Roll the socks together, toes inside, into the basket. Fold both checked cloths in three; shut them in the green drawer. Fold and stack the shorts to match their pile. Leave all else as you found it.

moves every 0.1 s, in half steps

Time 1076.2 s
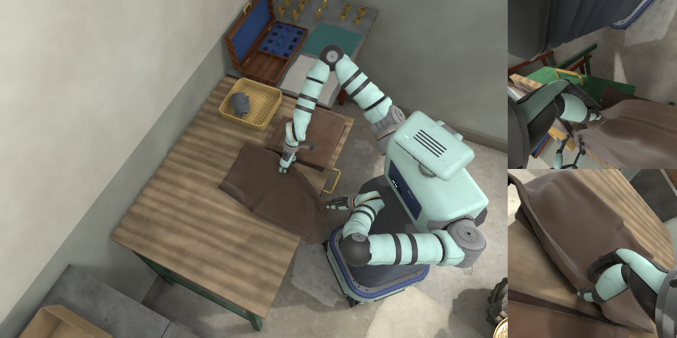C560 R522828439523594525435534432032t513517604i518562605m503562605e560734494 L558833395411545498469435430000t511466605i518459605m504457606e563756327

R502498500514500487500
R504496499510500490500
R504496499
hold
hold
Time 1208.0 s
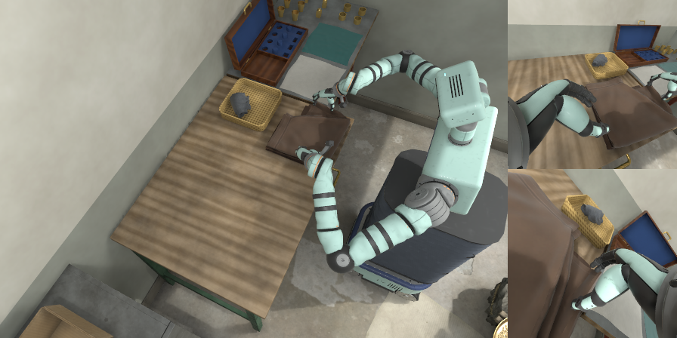C560 R562817509500600500413500549066t513500605i518579605m503578605e647782536 L540788431544569557588479457044t513489605i518432605m503433605e556782329

hold
hold
R502500500
R502504500
R502506500
R502508500
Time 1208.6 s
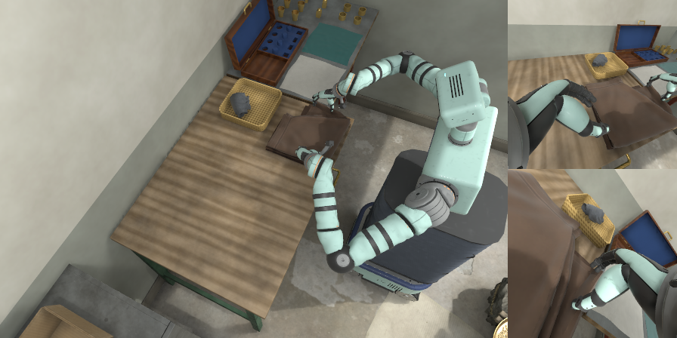C560 R562819509500600500413500548066t513500605i518579605m503578605e647783536 L540788431544569557588479457044t513489605i518432605m503433605e556782329

R504510501
R504512501
R505510503
R505508503
R506508507
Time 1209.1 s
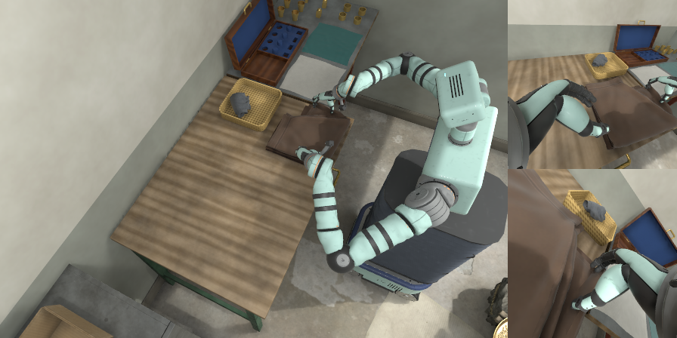C560 R562822510500600500413500548066t513500605i518579605m503578605e648785536 L541788431544569557588479457044t513489605i518432605m503433605e556782329

R506508509
R506506511
R508504511
R508504511
R506502509
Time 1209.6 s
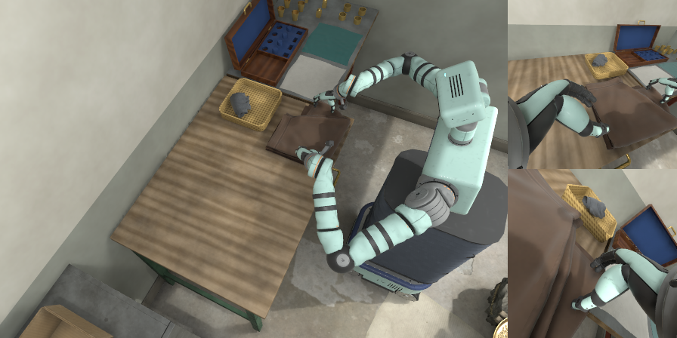C560 R564824513500600500413500548066t513500605i518579605m503578605e651785536 L540788431544569557588479457044t513489605i518432605m503433605e556782329

R506500507
R505500505500502500500
hold
R502498502
hold
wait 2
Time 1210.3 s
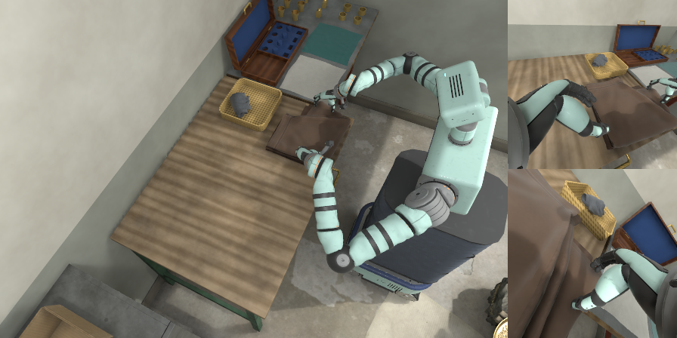C560 R564825514500600500413500549066t513500605i518579605m503578605e652785537 L541788431544569557588479457044t513489605i518432605m503433605e556782329

R502498500
hold
R502500500
R502502500
hold
R502500498
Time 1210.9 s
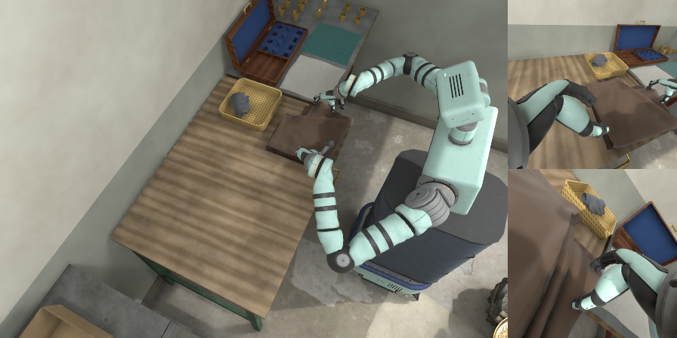C560 R564826514500600500413500549066t513500605i518579605m503578605e652786537 L541788431544569557588479457044t513489605i518432605m503433605e556782329

hold
R502500500
R502500500m500501501
R502500500
L502498500
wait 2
R502494500t500497500i500503500m500504500
R502488500t500491499i500508500m500511499
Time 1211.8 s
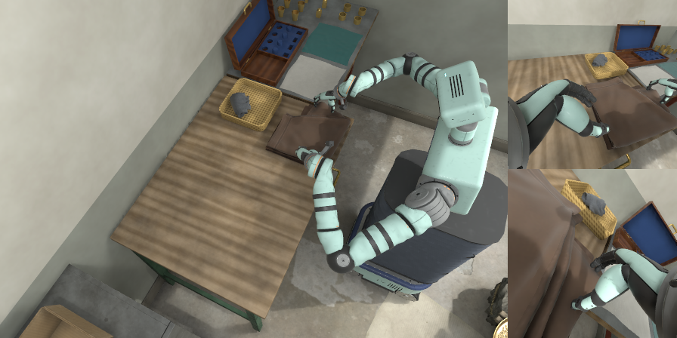C560 R564826514500600500413500549068t513499605i518579605m503579606e652786537 L541788431544569557588479457044t513489605i518432605m503433605e556782329

R502482500t500487497i500509499m500514498
R504476499500498500500t500491498i500506499m500508499
R504472499t500497499m500502500
R502470498
R502468498t500501501
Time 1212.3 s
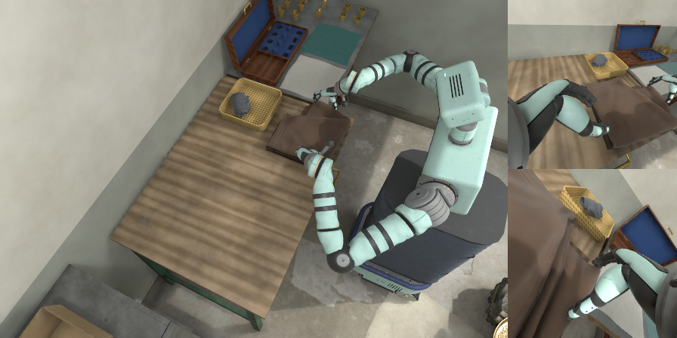C560 R565820514500600500412500548081t513489603i518588604m503590605e652783537 L541788431544569557588479457044t513489605i518432605m503433605e556782329

R504470499
R504470499498500498500
R504468499
R505470497500500500500
R505472497
